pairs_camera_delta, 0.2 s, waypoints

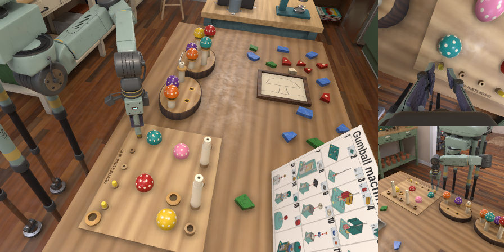R -179 1 865, -4 70 71, 22 70 -68, 28. Base. Camera 689, 5 -70 -71

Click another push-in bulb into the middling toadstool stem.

position x=+0 y=+7 z=+8 grip=-7 | base forward=+0 left=+0 turn_left=+0.0
